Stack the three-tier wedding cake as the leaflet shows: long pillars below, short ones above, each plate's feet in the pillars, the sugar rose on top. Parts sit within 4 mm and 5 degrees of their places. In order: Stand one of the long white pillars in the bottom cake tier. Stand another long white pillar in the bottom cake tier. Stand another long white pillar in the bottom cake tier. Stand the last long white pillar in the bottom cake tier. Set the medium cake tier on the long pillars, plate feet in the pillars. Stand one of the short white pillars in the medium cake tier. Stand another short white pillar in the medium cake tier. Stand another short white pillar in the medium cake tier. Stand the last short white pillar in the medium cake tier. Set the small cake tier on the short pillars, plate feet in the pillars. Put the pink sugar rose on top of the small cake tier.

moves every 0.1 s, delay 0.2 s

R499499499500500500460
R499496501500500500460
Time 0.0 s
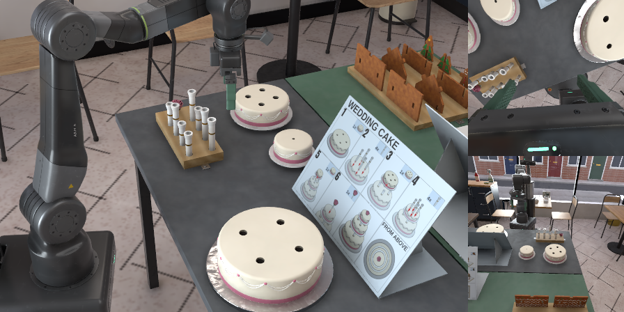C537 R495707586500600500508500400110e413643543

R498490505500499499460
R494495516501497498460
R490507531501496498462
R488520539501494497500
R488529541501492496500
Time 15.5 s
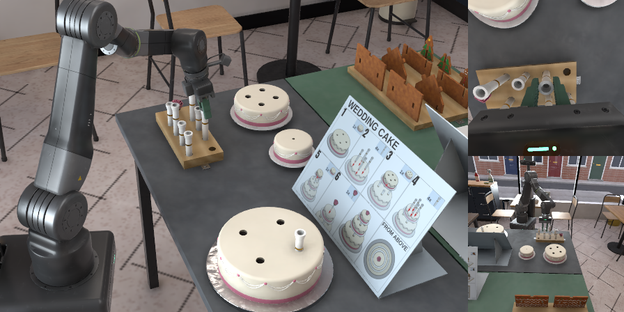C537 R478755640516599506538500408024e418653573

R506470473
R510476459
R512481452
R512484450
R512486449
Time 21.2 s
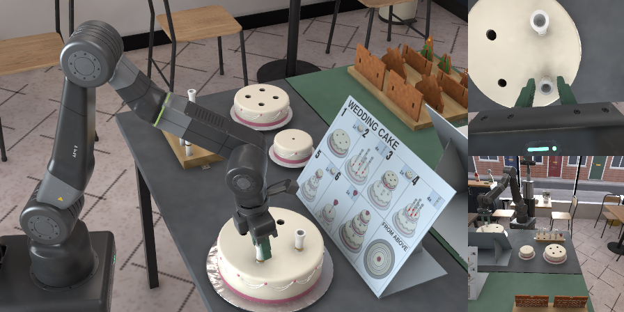C537 R514755503516598507538500408038e430646524

R496477506
R493473514
R488476528
R484482541
R481487547
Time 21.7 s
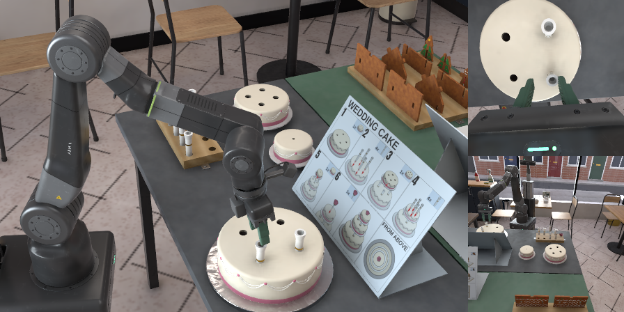C537 R511744509516598507538500408042e421643526

R480490549
R480492549
R480494549
R481495549
R481496549
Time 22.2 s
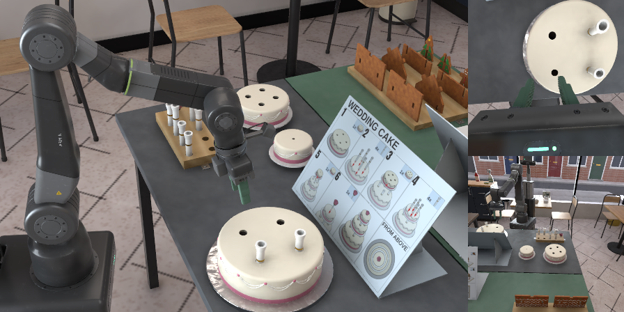C537 R500738536517598506538499408042e407641531

R480496549
R480497549
R481498549
R481499550
R480499550
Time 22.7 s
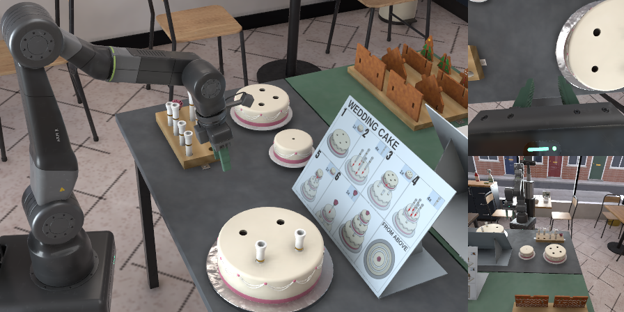C537 R490737563517598506538499408042e401640531

R480499549
R481500549
R481501550
R481501550
R481502549
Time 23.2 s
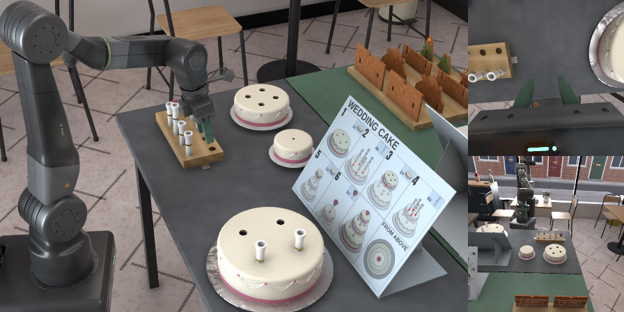C537 R479736590517598506538499408042e402640536

R481503549
R481503549
R481504550
R481505549
R481507549
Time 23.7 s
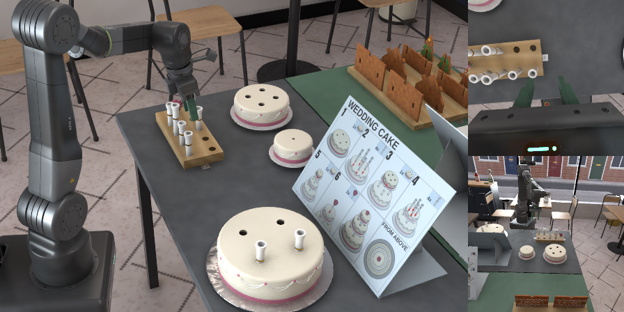C537 R468738617517598506538499408042e405642548

R482508548
R483511545
R485514539
R490514526
R495512513
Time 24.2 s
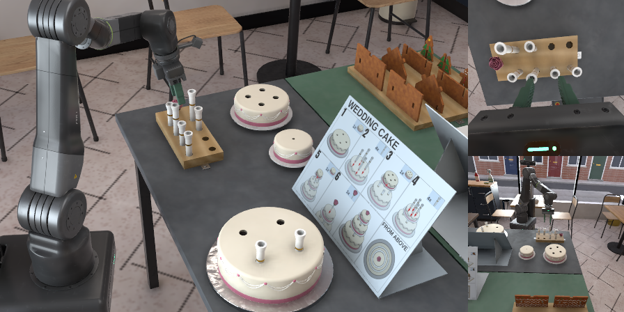C537 R458743643517598506538499408042e407647566

R498507505
hold
hold
hold
hold
R500499498
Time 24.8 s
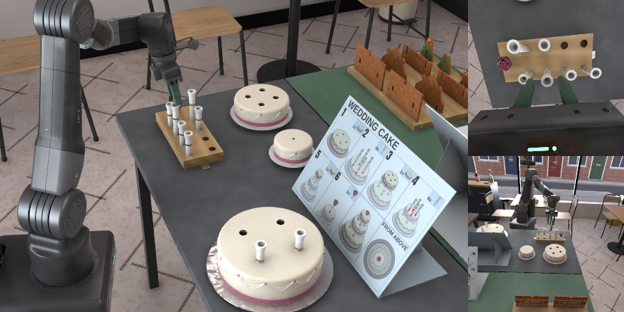C537 R456747646516598507538500408042e407649569

R500499497
hold
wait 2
R501503500
R501508500
R500514499
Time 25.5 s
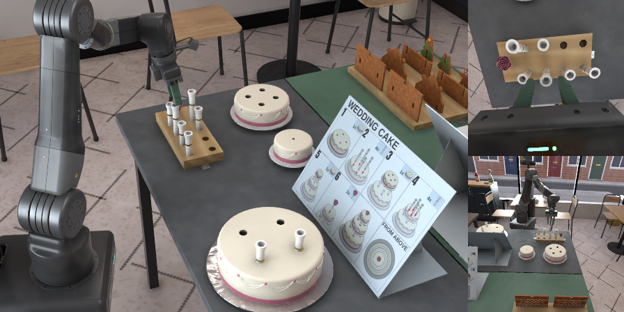C537 R456747646516598507538500408042e407649569

R500517499
R500514499
R500510499500500500479
R500505499
R500503499
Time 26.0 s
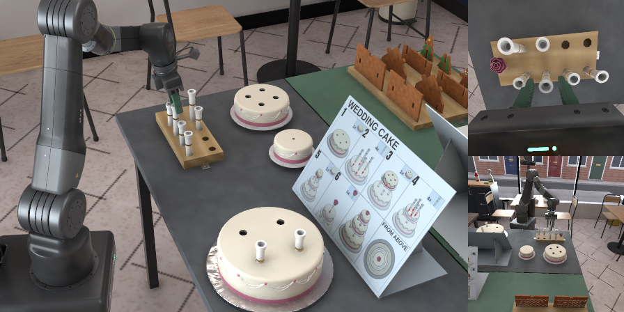C537 R457755646516598506538500408042e408651573

hold
hold
hold
R500499500500500500495
hold
hold
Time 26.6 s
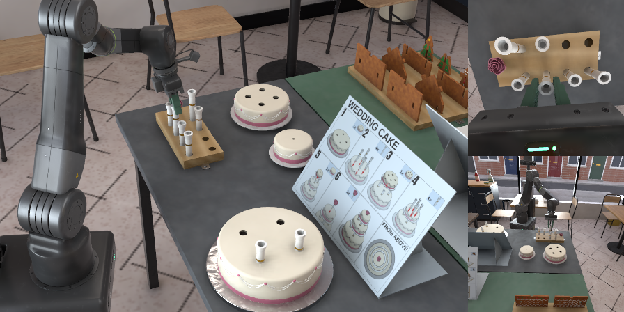C537 R457756646516598506538500408024e409651573

hold
R500492499
R500483499
R500470498
R501459497
R504452493
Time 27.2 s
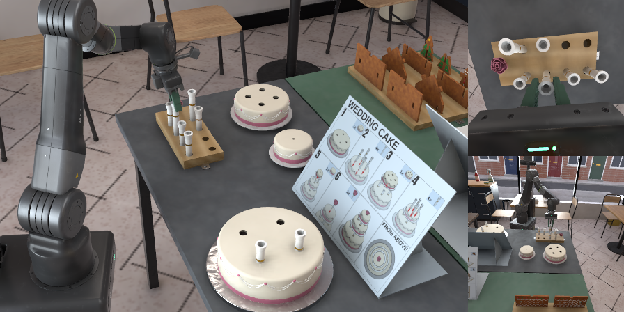C537 R457751646516598506538500408024e408649570

R508450488
R512452481
R515456475
R518462469
R522468464
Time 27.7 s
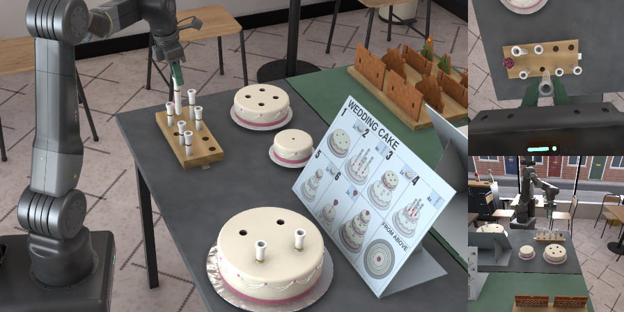C537 R461725640516598507538500408024e406645557

R524475460
R525480458
R526485456
R527489455
R528493455
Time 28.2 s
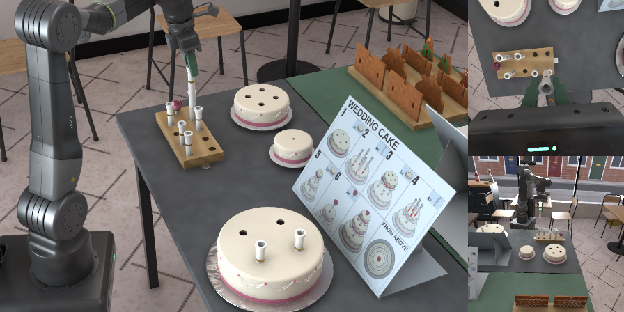C537 R474711619516598507538500408024e405642544

R528496455
R527499454
R527501454
R527503455
R528506455
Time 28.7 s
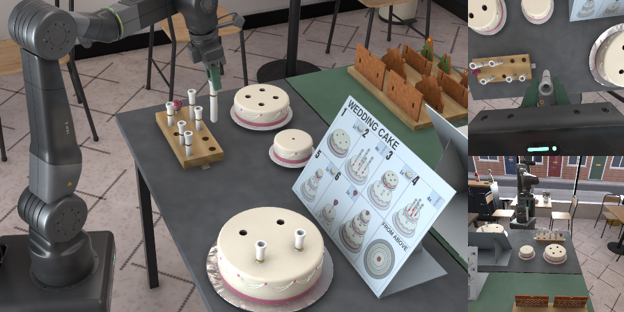C537 R489708595516598507538500408024e405641538

R528508455
R527509455
R526510456
R527512456
R527514456
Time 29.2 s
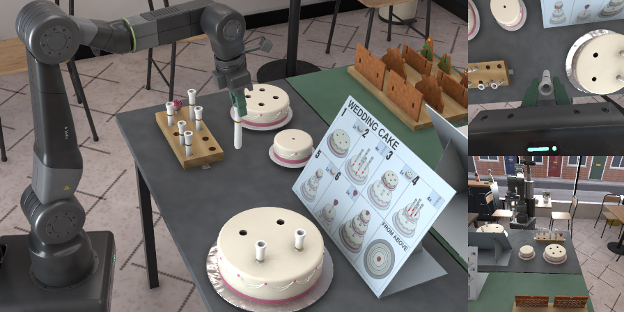C537 R504712570516598507538500408024e409641536

R526516457
R525518458
R525520459
R523523462
R519525468
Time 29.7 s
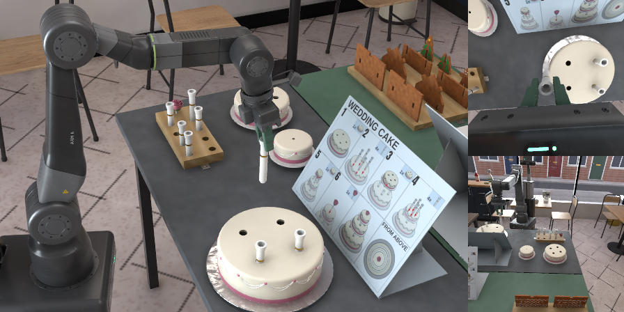C537 R519721547516598507538500408024e421643535

R512521479
R506515489
R501507496
hold
hold
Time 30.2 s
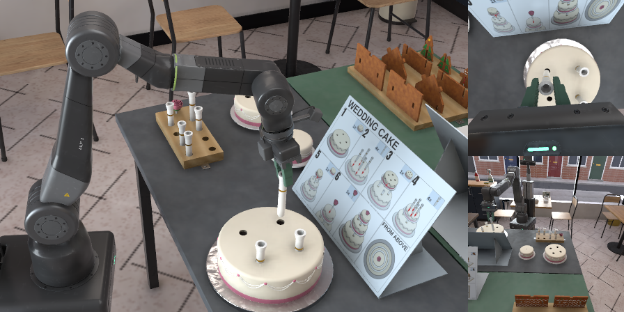C537 R527732534516598507538500408024e430646533

hold
hold
hold
R498499501
hold
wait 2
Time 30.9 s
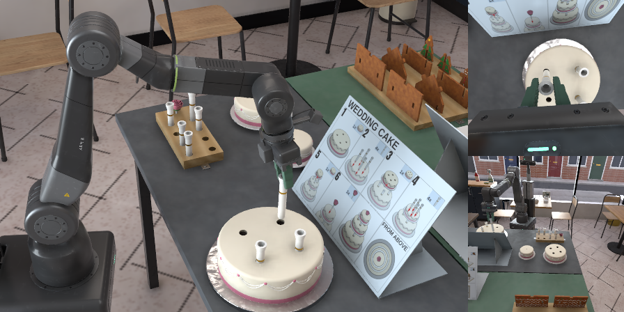C537 R527732534516598506538500408024e429646533

R498503500
R498508499
R499511499
R499512500
R499518500
R499523500
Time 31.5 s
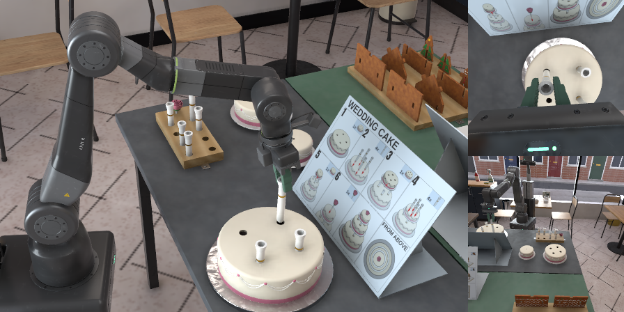C537 R527736534516598506538500408024e430646533

R499528500
R499530500
R499525500
R499517500500500500514
R498510500
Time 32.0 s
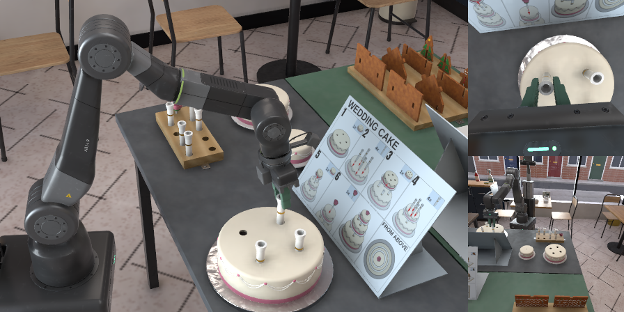C537 R527751534516599506538500408024e436649534

R499504500
hold
R499500500
hold
hold
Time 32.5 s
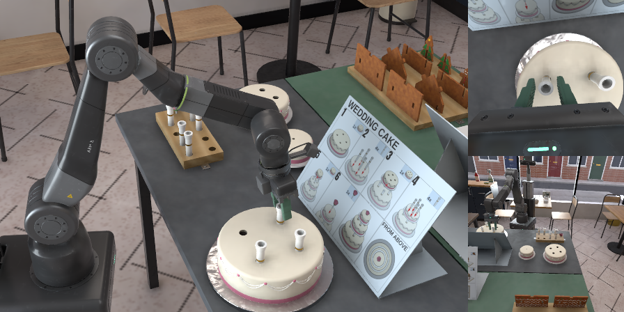C537 R527755534516599506538500408038e438649535

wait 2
R499492500
R499484501500500500504
R496476506
R493473514
R487476529
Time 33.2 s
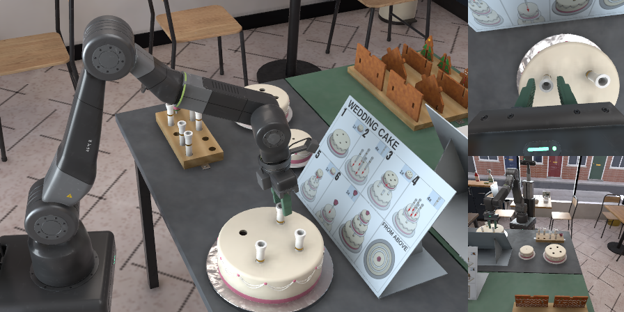C537 R526749536516599506538500408042e435648535

R481482541
R478487547
R478490547
R478492548
R478493548501500500500
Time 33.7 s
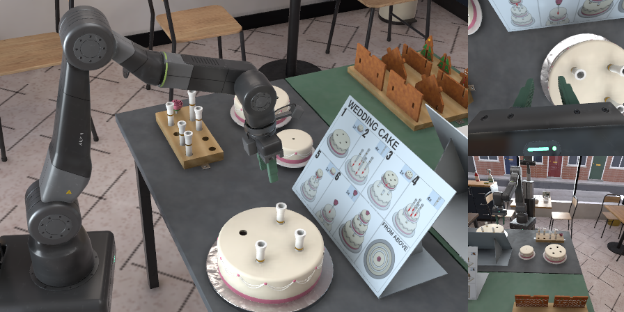C537 R517739557516599506538499408042e424644539

R478495548
R478496548
R477496548
R477497548
R478498548
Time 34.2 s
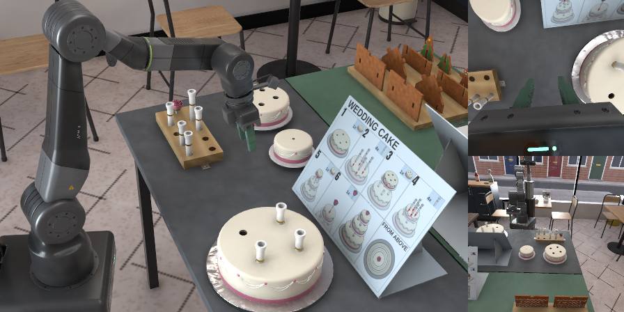C537 R504737584516598506538499408042e417644544

R478498548
R478499548
R478500548
R478500548
R478501548
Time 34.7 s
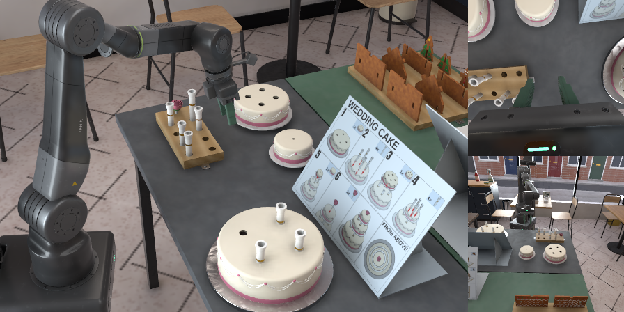C537 R492736611516598506538499408042e416645553

R478502547
R479502547
R479503548
R478505548
R478506547
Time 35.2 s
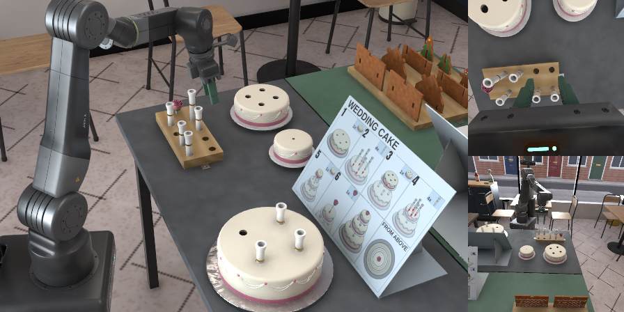C537 R481737635516598506538499408042e415648563

R479507546
R480511543
R482514538
R488514526
R494512513
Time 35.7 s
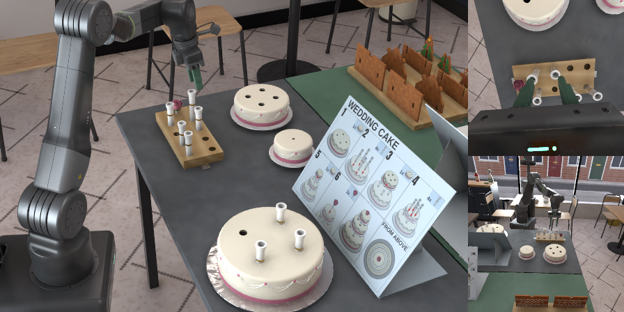C537 R469743662516598506538499408042e415657583

R497506503
R499502500
hold
R500499499
hold
hold
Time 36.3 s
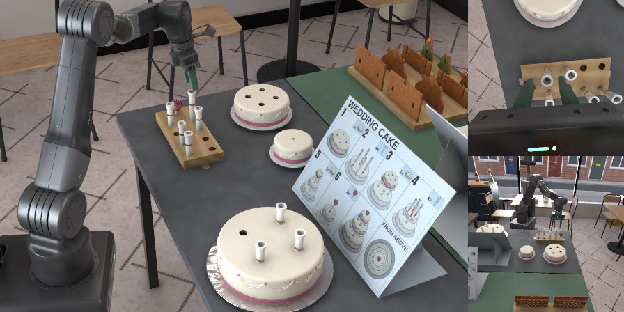C537 R467747666516598507538500408042e415659586

R500499498
hold
hold
hold
R500503499
R500508499
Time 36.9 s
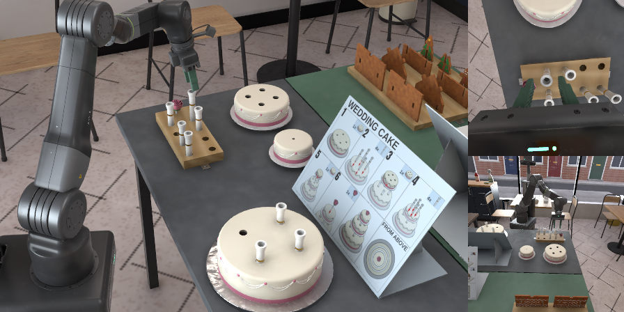C537 R467747666516598507538500408042e415659586

R500514498
R500517498
R500515499
R500510499500500500479
R500506499
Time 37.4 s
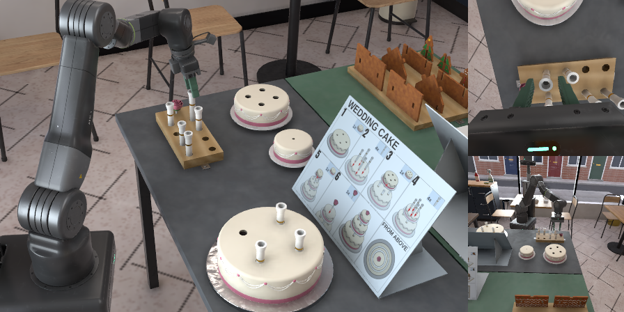C537 R467754665516598507538500408042e415660588

R500503499
hold
R499500499500500500495
hold
hold
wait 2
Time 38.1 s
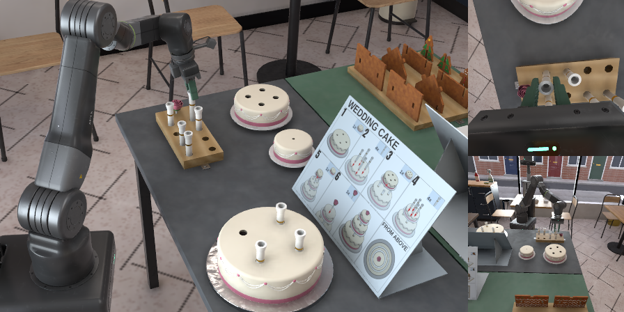C537 R467756665516598507538500408024e415661588

R500493499
R500484499
R500469498
R501457496
R502450491
R503450485
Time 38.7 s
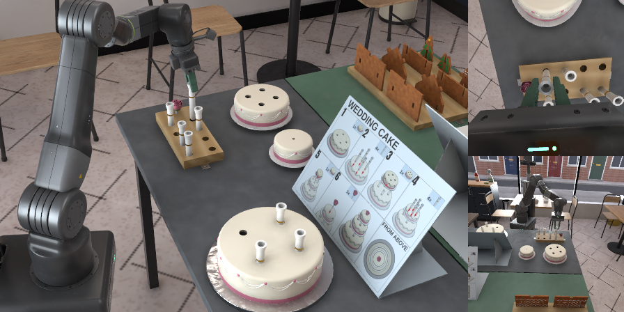C537 R468743665516598507538500408024e414658584

R505453477
R507457470
R509463463
R510469458
R512474454
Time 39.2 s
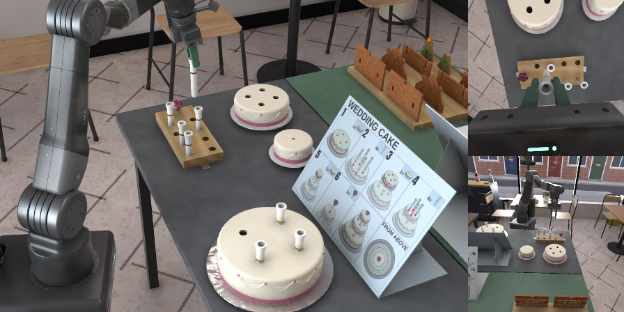C537 R470721654516598507538500408024e413652574

R512479452
R512485450
R512489449
R513492449
R513494449
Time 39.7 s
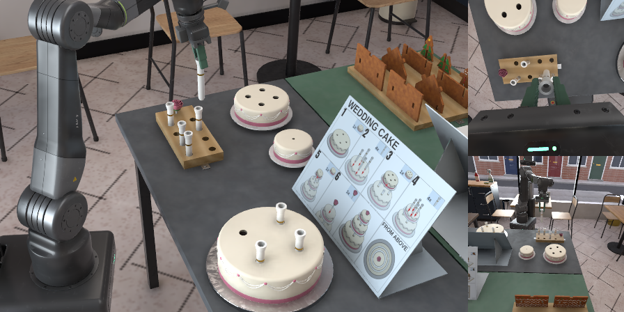C537 R478709625516598507538500408024e408643551

R513497448
R513499447
R513501448
R512503448
R512505448
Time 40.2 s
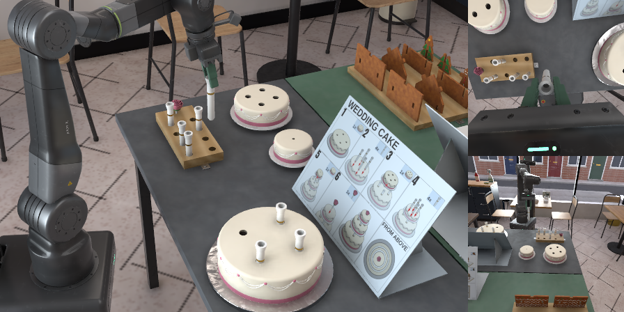C537 R486708597516598507538500408024e403641537

R513506449
R513508449
R513509449
R513510449
R513512450
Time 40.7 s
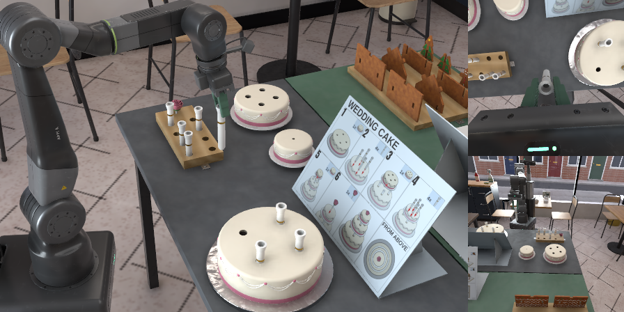C537 R493712569516598507538501408024e399640531

R512514450
R512515451
R513517451
R512520452
R511522456
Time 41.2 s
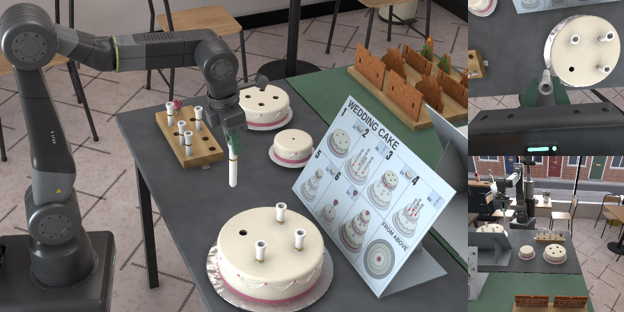C537 R500720541516598507538501408024e401640530

R510523462
R507520475
R504515488
R501508496
hold
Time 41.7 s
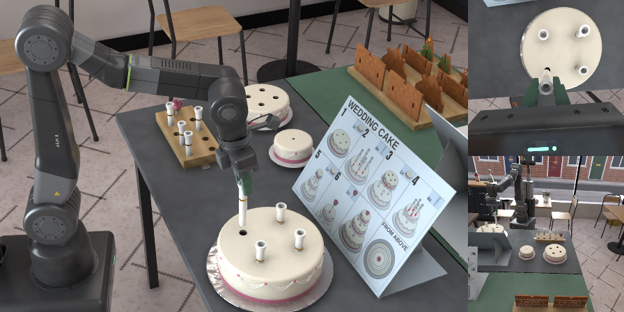C537 R504731525516598507538500408024e409641529

hold
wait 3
R499500501
hold
hold
hold
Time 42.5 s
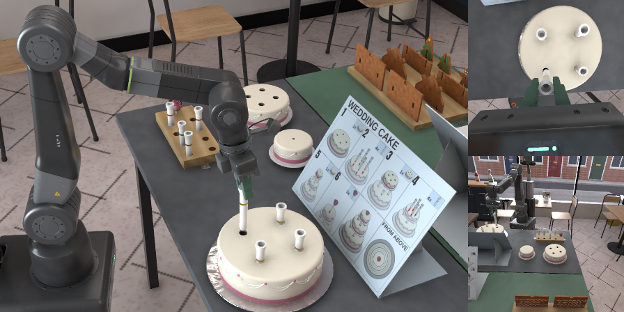C537 R504732525516598507538500408024e409641529

R499504501
R499508502
R499511501
R499513500
R500518500
R500523500
